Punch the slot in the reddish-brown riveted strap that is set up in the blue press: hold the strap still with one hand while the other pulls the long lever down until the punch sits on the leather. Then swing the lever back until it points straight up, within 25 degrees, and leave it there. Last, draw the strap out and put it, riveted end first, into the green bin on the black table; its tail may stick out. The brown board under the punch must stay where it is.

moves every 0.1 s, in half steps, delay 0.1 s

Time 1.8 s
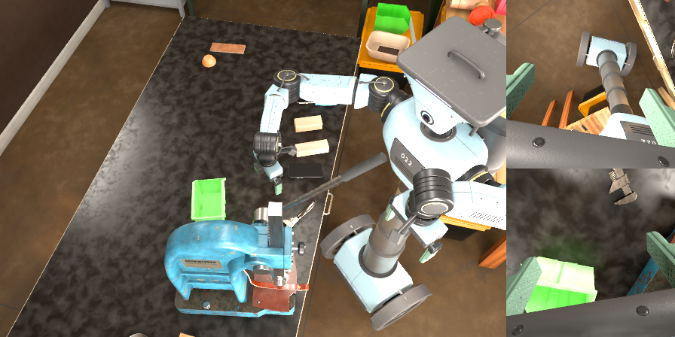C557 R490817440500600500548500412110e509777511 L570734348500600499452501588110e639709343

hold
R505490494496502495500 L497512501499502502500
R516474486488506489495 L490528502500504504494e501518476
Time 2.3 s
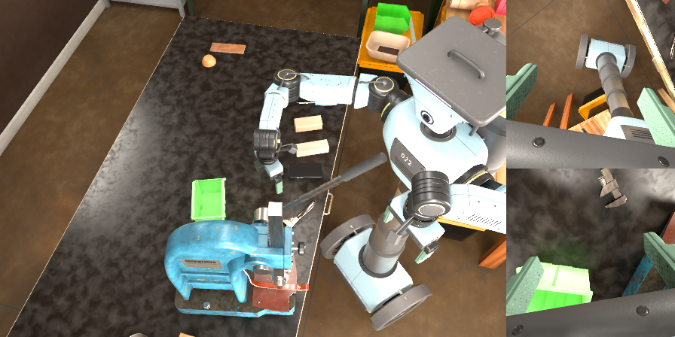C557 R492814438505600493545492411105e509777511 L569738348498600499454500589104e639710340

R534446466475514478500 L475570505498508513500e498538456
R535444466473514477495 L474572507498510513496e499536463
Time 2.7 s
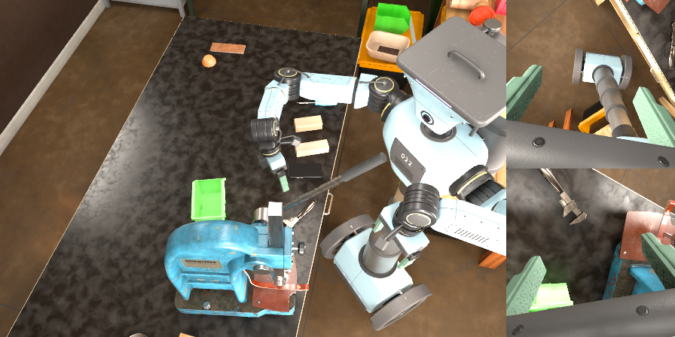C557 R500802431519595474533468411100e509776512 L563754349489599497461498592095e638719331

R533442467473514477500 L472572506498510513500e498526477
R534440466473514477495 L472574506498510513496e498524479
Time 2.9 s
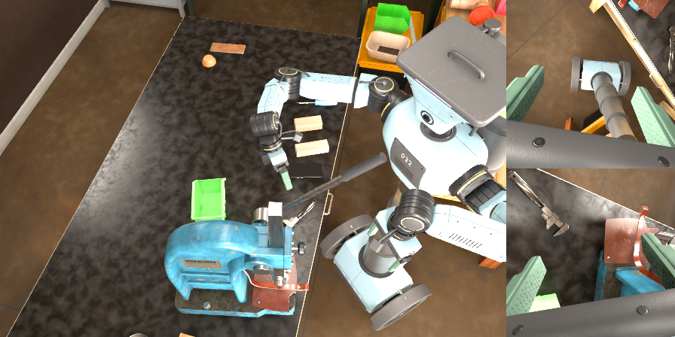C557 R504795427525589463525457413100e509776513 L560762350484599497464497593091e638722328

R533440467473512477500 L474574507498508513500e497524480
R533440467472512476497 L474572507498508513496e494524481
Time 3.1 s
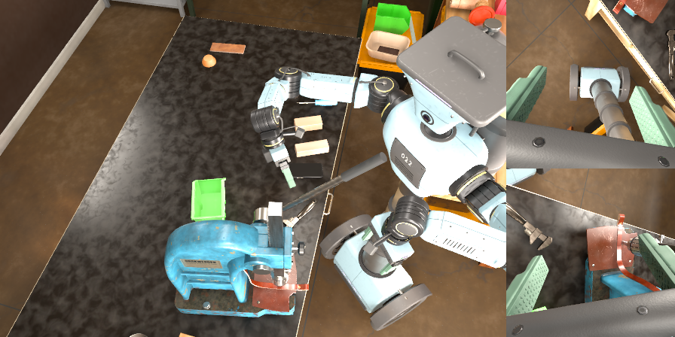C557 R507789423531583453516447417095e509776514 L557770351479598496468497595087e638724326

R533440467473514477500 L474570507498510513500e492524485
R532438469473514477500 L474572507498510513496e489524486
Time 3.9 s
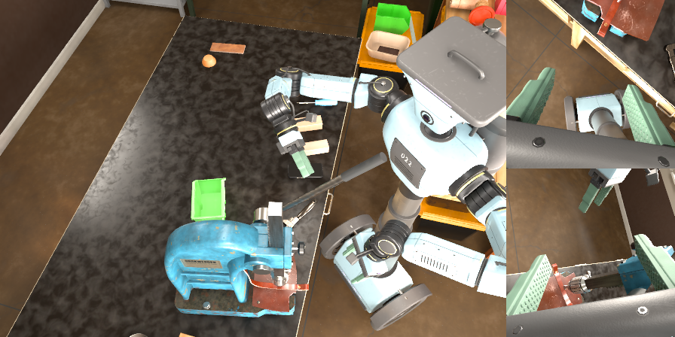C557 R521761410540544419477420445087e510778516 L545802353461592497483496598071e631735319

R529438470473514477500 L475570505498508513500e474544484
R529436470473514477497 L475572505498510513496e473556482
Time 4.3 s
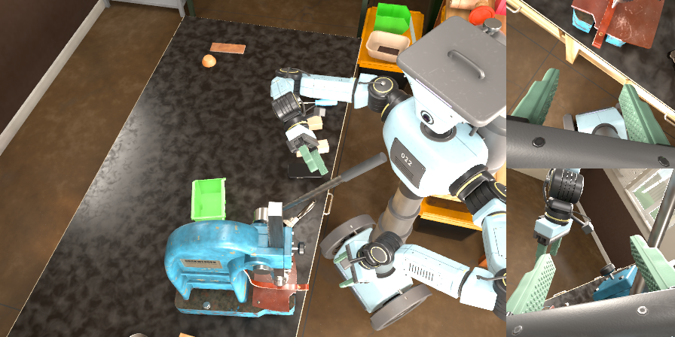C557 R528748404537520409458416464079e510778516 L539818354453588499491496599064e625745316

R525438473473514479500 L474572507498510513500
R525436473473514477495 L474572507498508513496
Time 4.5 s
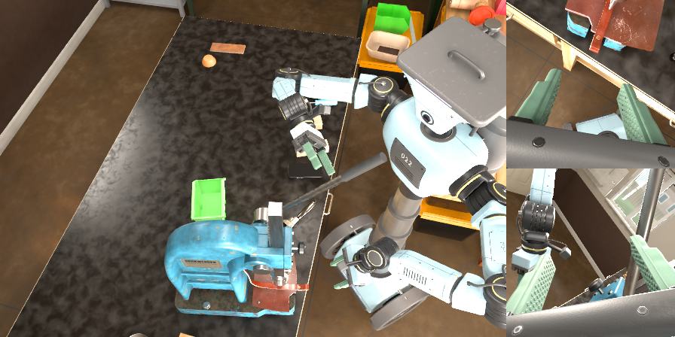C557 R531741400533508406450417475079e510778515 L536826355449586500495497600060e622751314

R524442476475512478500 L478564504498508513500
R519454481480510483500 L482550504497508510500
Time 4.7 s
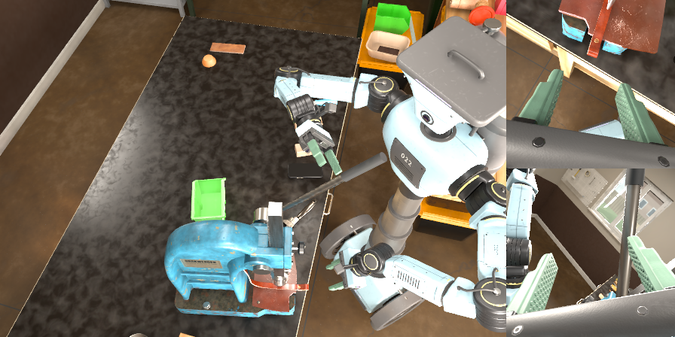C557 R533734397528496404442420486074e509775514 L533834356445584501498497600056e619757314

R514460485482510486500 L485544503498506508500
R515462488484508487497e502464496 L484542505498506508496
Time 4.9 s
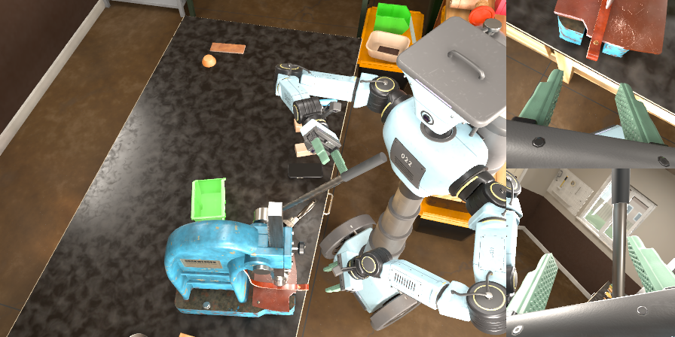C557 R535729395524488404437423494074e509771514 L531839356442582502501498600056e617761314

R518466487486506488500e492504471 L486538502498504508500
R517466484487506486500 L486536502499504506500
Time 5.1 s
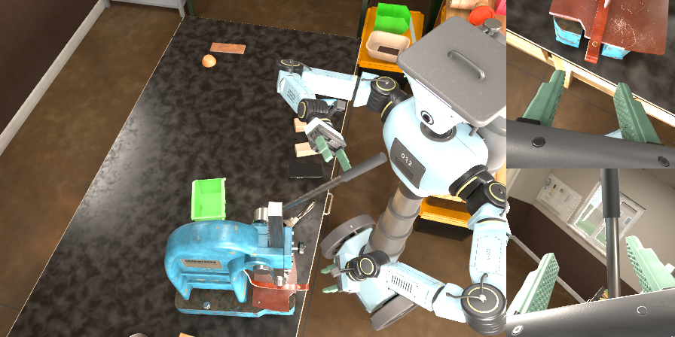C557 R537725394521481404433425500071e510767514 L530844357440580503503499600052e615765313

R511466483485508486500 L487534503499504506500
R509466487484510487500 L487534503499504506500
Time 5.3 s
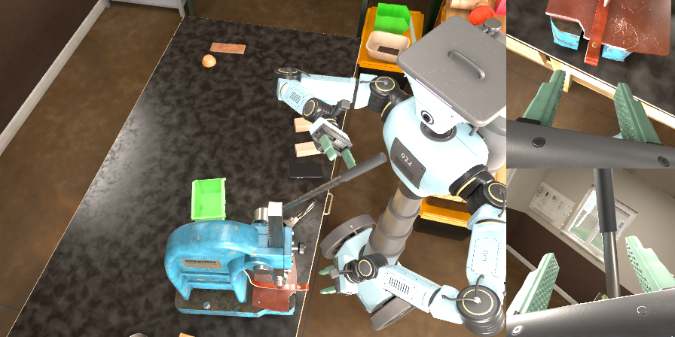C557 R539722392518475405430429505071e508771508 L528848357438578504505499600052e614769314

R510466489486508488500 L490530502499504506500e499538497
R507478495491504491500e498520465 L495518502e503530499
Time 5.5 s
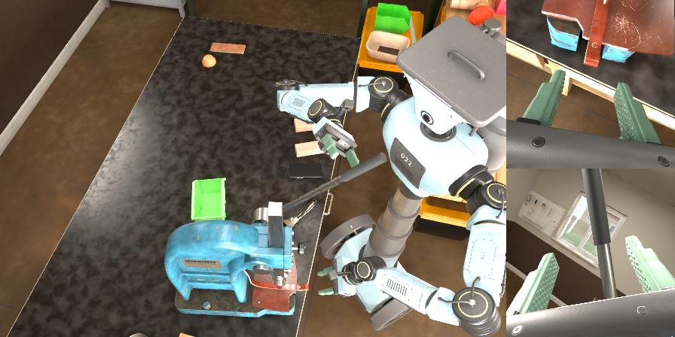C557 R540719391514471405428432510071e507777500 L527851357437577504506500600052e613773314

R502492496e499510484 Le504514500
Re500506491
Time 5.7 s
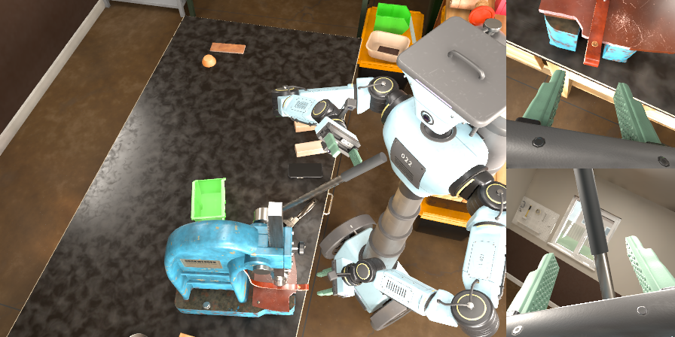C557 R541716390512467406425435514071e507780495 L526853358436576505507500600052e614776314

L500502500
R500498500500502500495 L498500499500500500495
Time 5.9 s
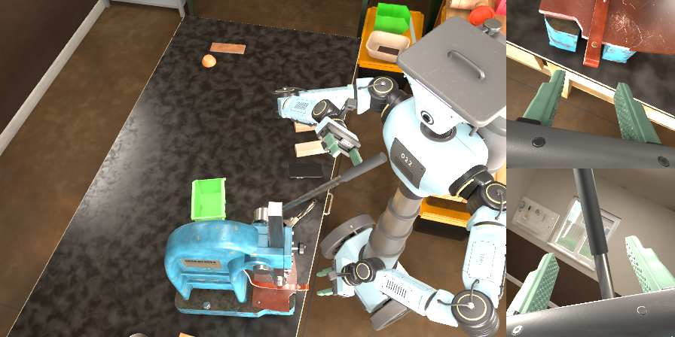C557 R541716390512467406425435514071e507780494 L526853358436576504507500600052e614777313

R501492485 L487512500500502500500
R501486467500500500493 L474528502500502500492
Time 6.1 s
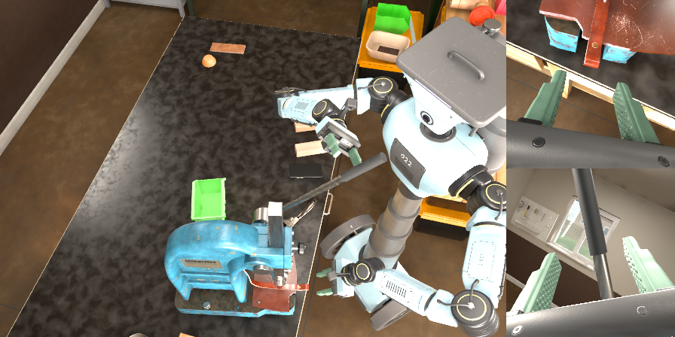C557 R541716390511466406425435515066e507780494 L526853357436576505507500600046e614777313

R501480451 L466538500
R502476440498502499492e504480439 L462540500500502500500
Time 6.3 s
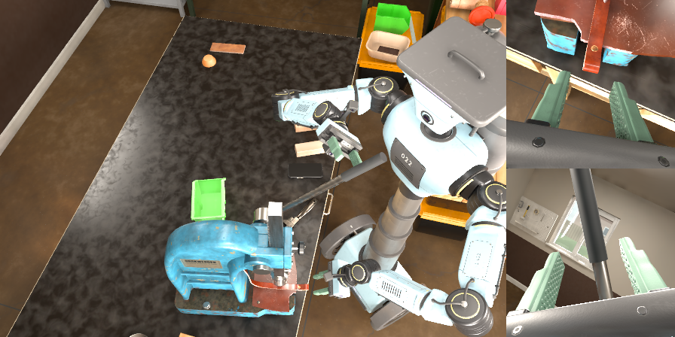C557 R541714386511466406425435514059e507779490 L522857358436576505508500600042e611778315

R502476443 L468534501
R503480454500500500494 L479526502500500500496
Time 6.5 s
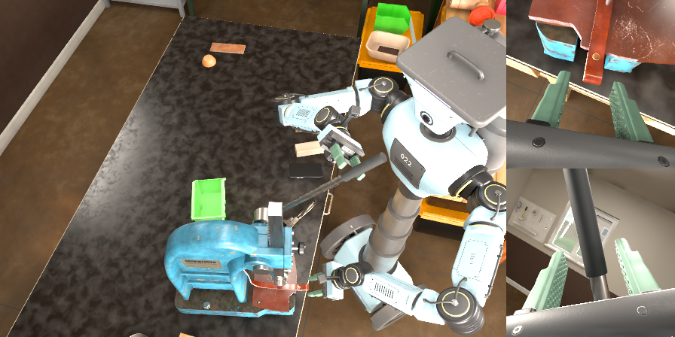C557 R541711379510466407425436515051e507777483 L518861358436577506509500600042e608781317

R504486466500500500500 L484520501
R503490472 L486518502
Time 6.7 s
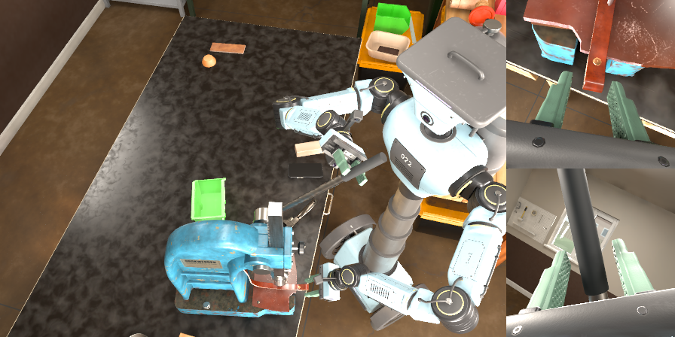C557 R542709374510466407425436515045e508775478 L516864358436577505509500600038e605783318

R500494482 L490510502
hold
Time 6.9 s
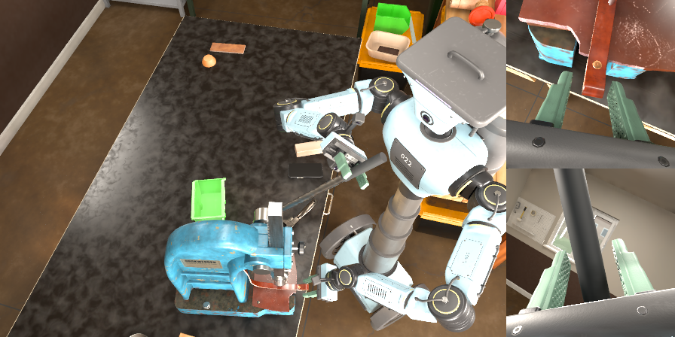C557 R542708372510466407425436515045e509774475 L515866358436577506509500600038e604785319

L500500500
R501500503500500500460 L502500501500500500462
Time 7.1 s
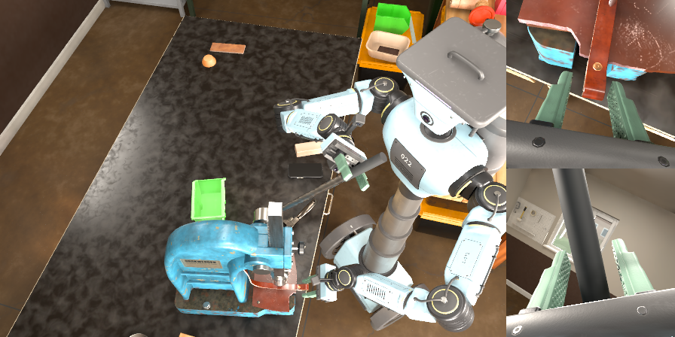C557 R542708371510466407425436515045e509774474 L514866358436576505509500600038e603785319

R500500500500500500460
R498500499500500500460
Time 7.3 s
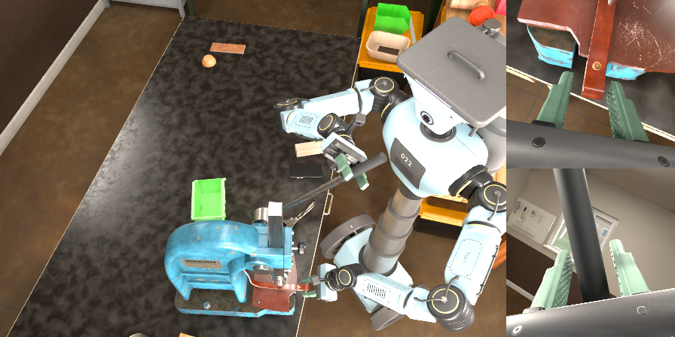C557 R542708371510466407425436515033e509774474 L515866358436576506509500600029e603785319

hold
R500500500
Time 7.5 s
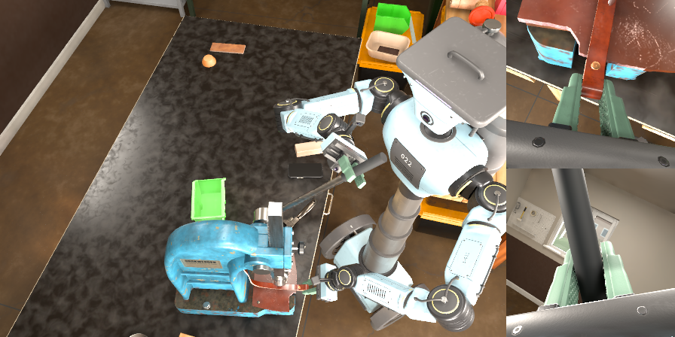C557 R542708371510466407425436515023e509774474 L515866358436576506509500600019e603785319

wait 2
R514512498502500505500
R530528498503500513500
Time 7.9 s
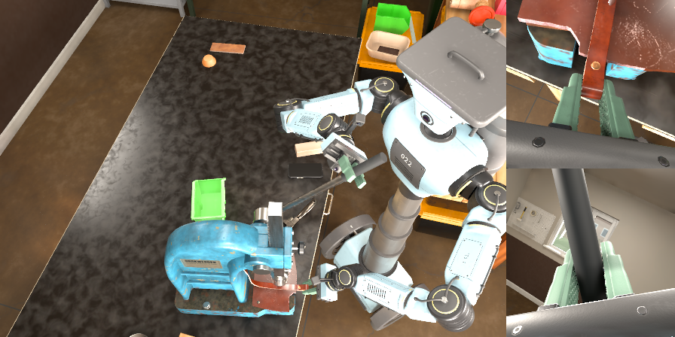C557 R542708371510466407425436515023e509774474 L515866358436576506509500600019e603785319

R547546495503500520500
R555558494502500526500
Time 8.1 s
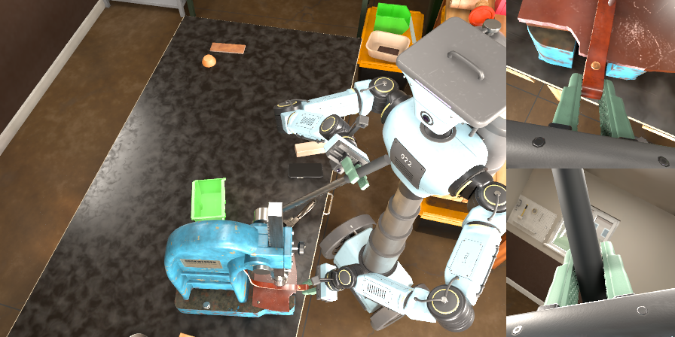C557 R545711371512467406428432515023e509775474 L515866358436576506509500600019e603785319

R560570493503500529500e502520496
R560580493504500531500e502526496
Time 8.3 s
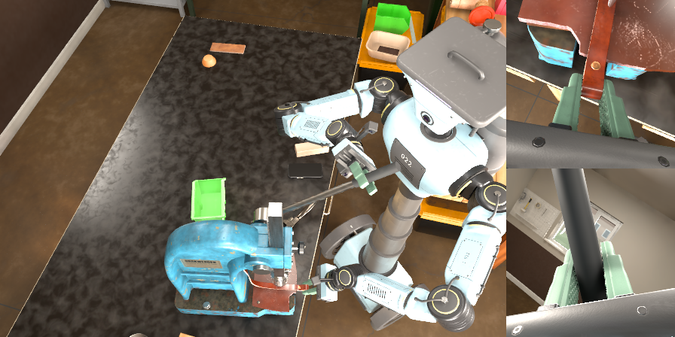C557 R551717371515469406435425515023e509777473 L515866358436576506509500600019e603785319

R559588494505498534500e505552489
R553592493505498534500e515570479
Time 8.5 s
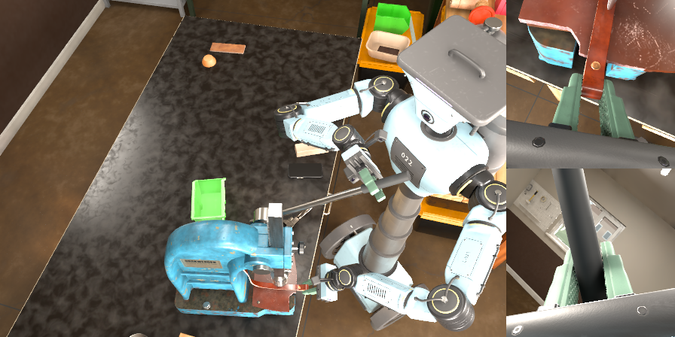C557 R558725370518472406445418514023e509780473 L514865358436576505508500600019e603784319

R546594494503498533500e522580480
R539594493504500531500e523582485
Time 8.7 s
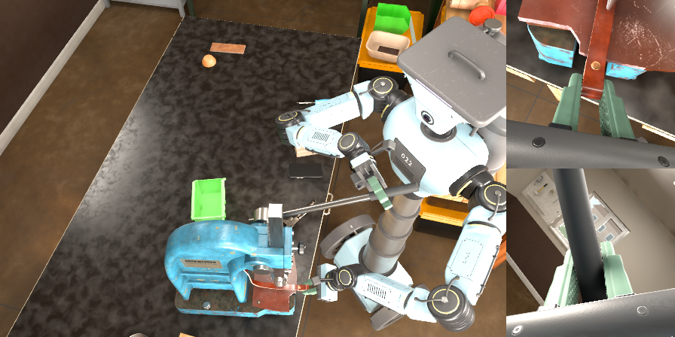C557 R564736370522476405457411513023e511788471 L515866358436576505508500600019e603785319

R531586496503500529500e524576492
R522574496503498524500e523564498
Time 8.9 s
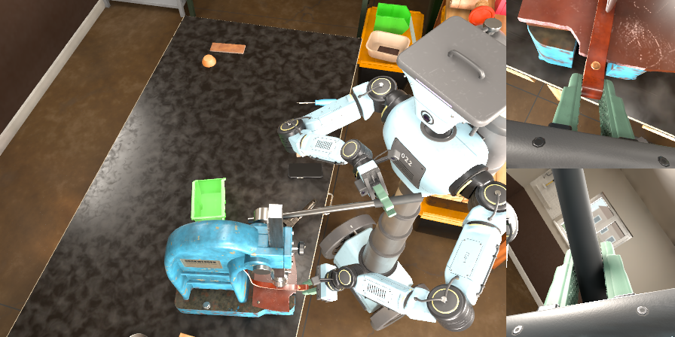C557 R568746369524480405468406512023e513797469 L515866358436576505509500600019e603785319

R515558497502498517500e519548503
R513546497502500514500e511530505
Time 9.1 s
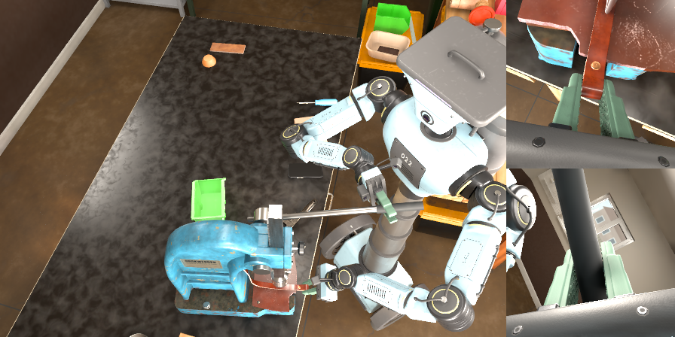C557 R571754369526483405478403511023e516804469 L515866358436577505509500600019e603785319

R508538497501500512500e507522508
R508534497502500510500e508520506
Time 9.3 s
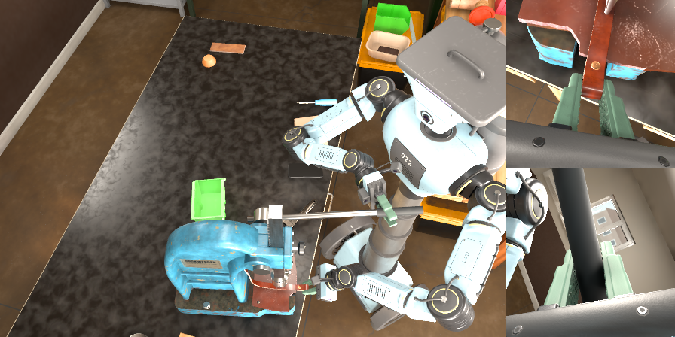C557 R572759369527485405483402511023e517807470 L515866358436577505509501600019e603785319

R508530497503500508500e507518504
R505526498e507518504
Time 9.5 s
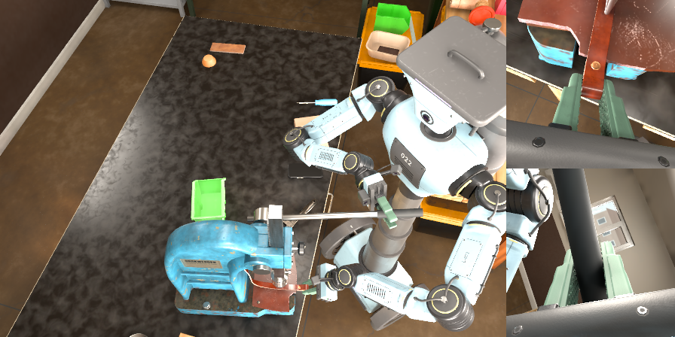C557 R572761369528485405486402511023e518809471 L515866358436577505509501600019e603785319

R505522498503498504500e505514503
hold
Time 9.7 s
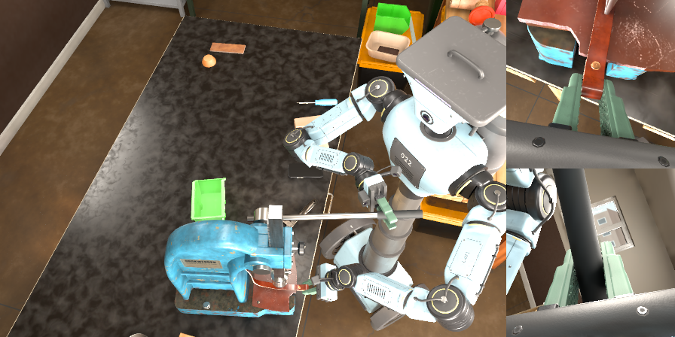C557 R572763369528486405488401511023e518810471 L515866358436577505509501600019e603785319

hold
hold
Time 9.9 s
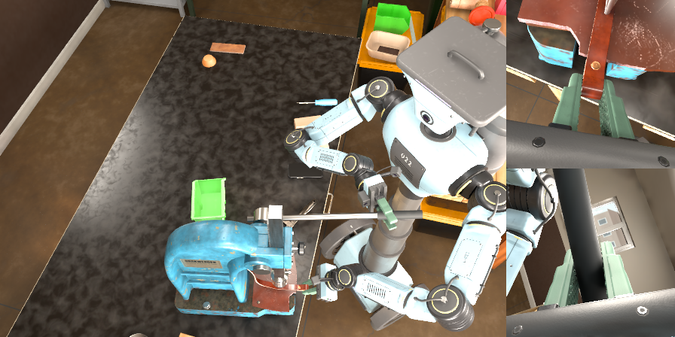C557 R572763369528487405489401511023e519811471 L515866358436577505509501600019e603785319

hold
hold
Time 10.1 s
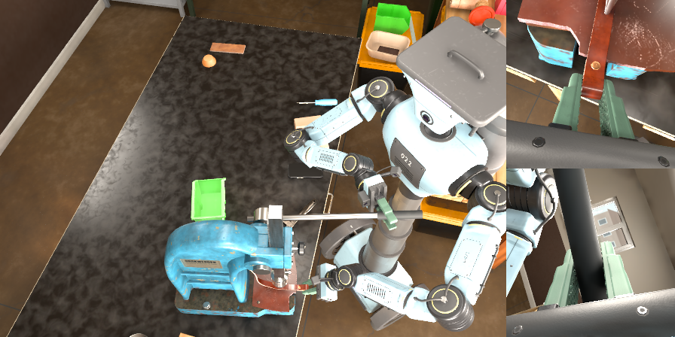C557 R573763369528487405489401511023e519811471 L515866358436577505509501600019e603785319

R501496498502500496500
R496474498501500489500
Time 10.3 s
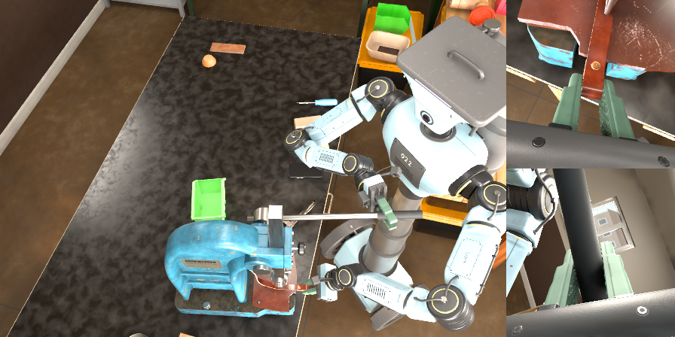C557 R573763369528487405489401511023e519811471 L515866358436577505509501600019e603785319

R489442499499500479500
R483424498499500472500
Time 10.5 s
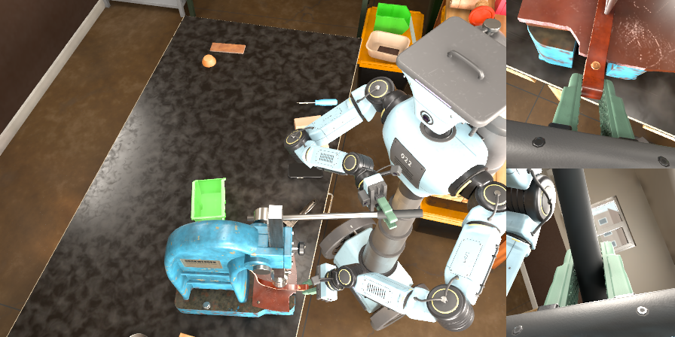C557 R572761369528486405485402510023e519811469 L515866358436577505508500600019e603785319

R473404500497500467500
R463390501494500463500
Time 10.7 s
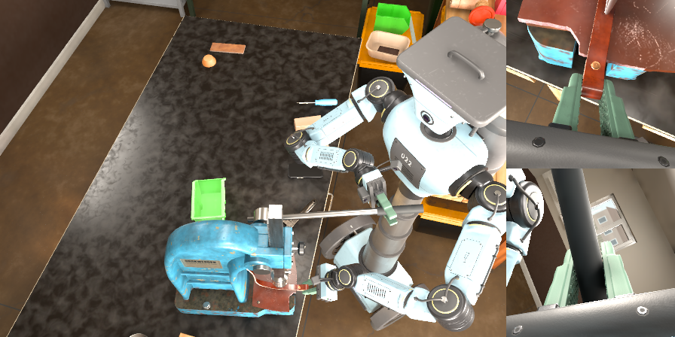C557 R571754369527484405477403510023e519809467 L515866358436576505508500600019e603785319

R452386502493502461500e499460468
R445390503493502461500
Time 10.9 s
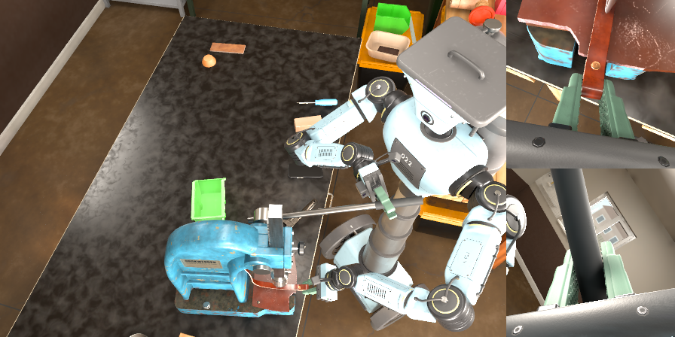C557 R568744369525480405465407510023e519806463 L515865358436576506509500600019e603785319

R437394504493502461500
R431398503493502461500
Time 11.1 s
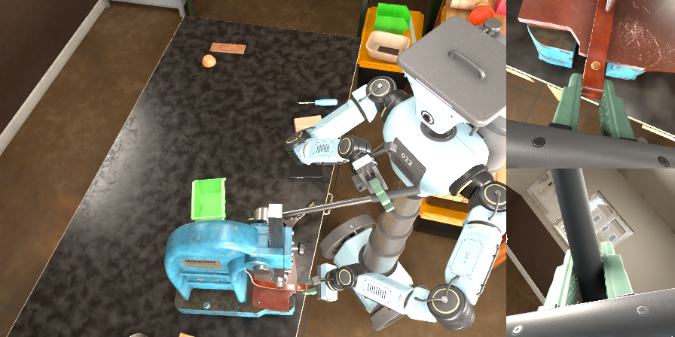C557 R563733370522476405453412511023e518801461 L515865358436576505509500600019e603785319

R424404504495502461500
R419410505495502461500
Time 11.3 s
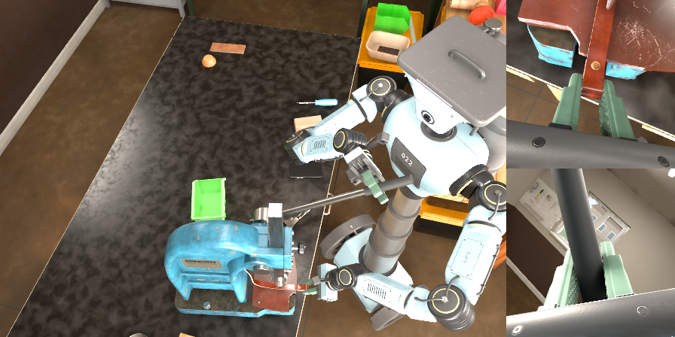C557 R557724370518472406442420513023e518798459 L515865358436576505509500600019e603785319

R410414505493502461500
R404420507493504461500
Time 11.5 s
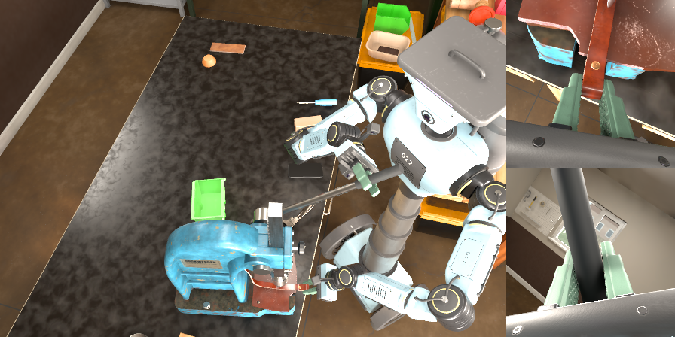C557 R550715371515469406432428513023e518794457 L515865358436576505508500600019e603785319

R400428507495504461500
R395434507495502461500
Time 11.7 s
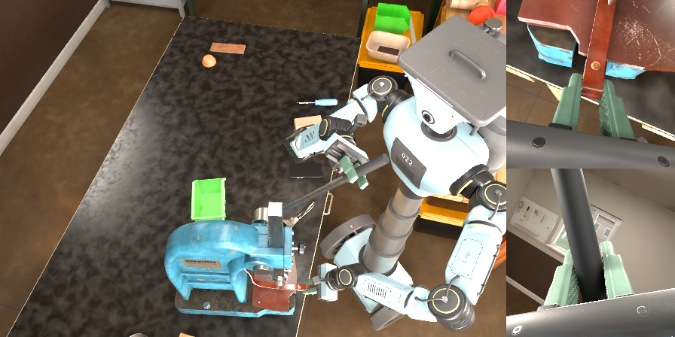C557 R541707372510466406423437514023e517791456 L515865358436576505509500600019e603785319

R390442509495502461500
R387450509496502460500
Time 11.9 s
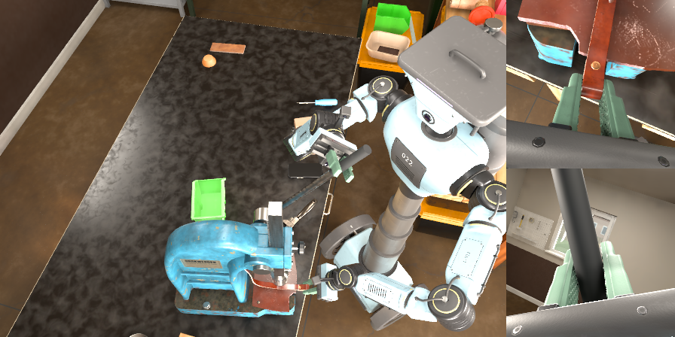C557 R532700372506464407416448515023e517787455 L515865358436576505509500600019e603785319

R383456509496502460500
R380464510495504461500
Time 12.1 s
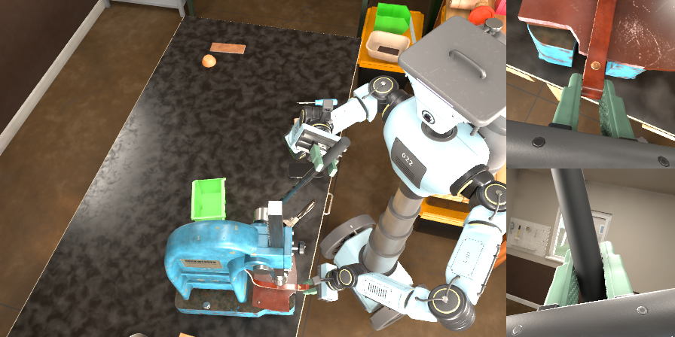C557 R522695373501463407410460515023e517784455 L515865358436576505509500600019e603785319

R387474509496504464500
R399484509496502469500
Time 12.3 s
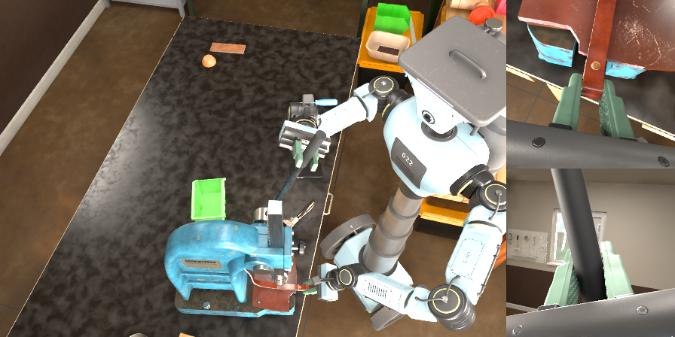C557 R511691374496462408405472516023e516780455 L515865358436576505509500600019e603785319

R416490506498502474500
R432496505499502479532
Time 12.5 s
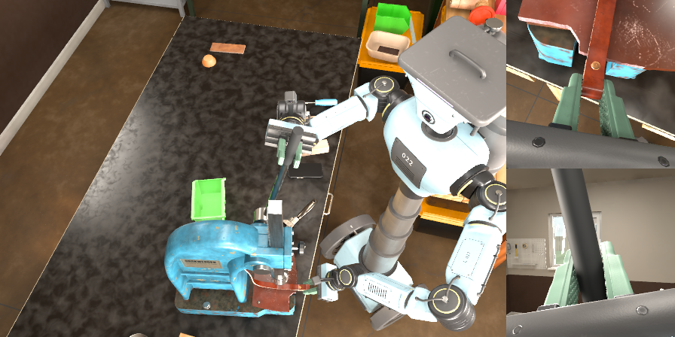C557 R502689375492462408403482516023e516778456 L515865358436576505509500600019e603785319

R453500503498502486500
R471502503
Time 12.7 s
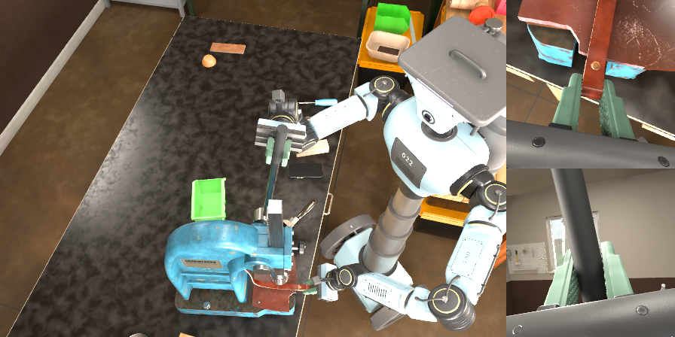C557 R497688375490462408402488516024e516776456 L515865358436576505509500600019e603785319

hold
hold
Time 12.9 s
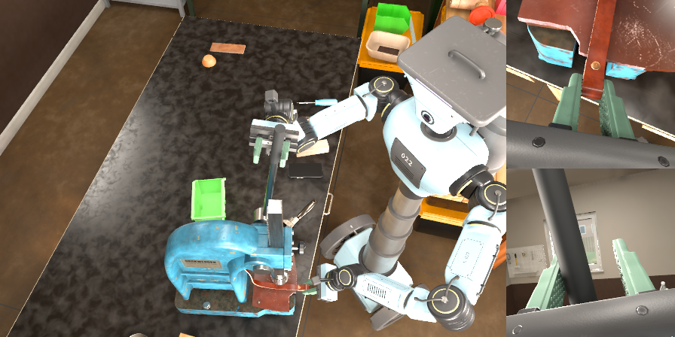C557 R493688375488462408402491517054e516776456 L514866358436577506509500600019e603785319

hold
hold
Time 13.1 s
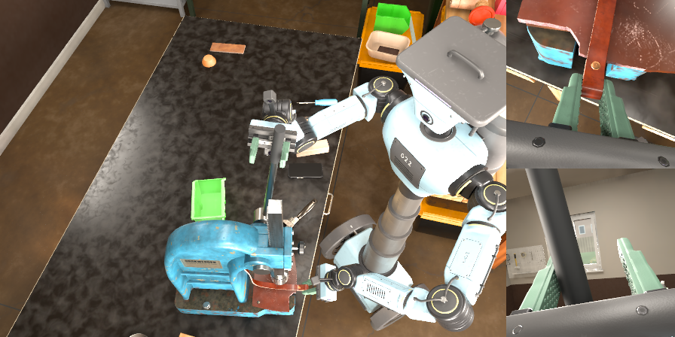C557 R493688375488462408402492517055e516776456 L514866358436577506509500600019e603785319

R498500499
hold
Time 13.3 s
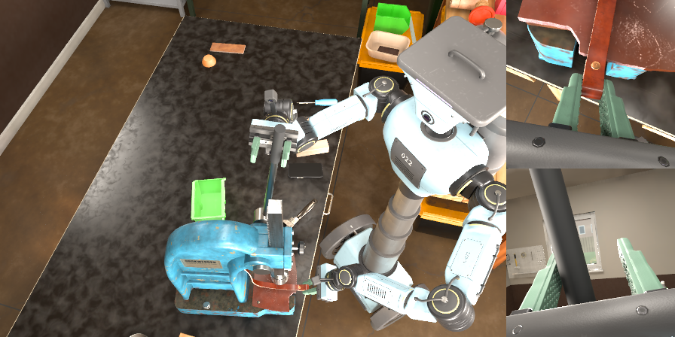C557 R493688375487462408402492517055e516776456 L515866358436576505509500600019e603785319

hold
hold
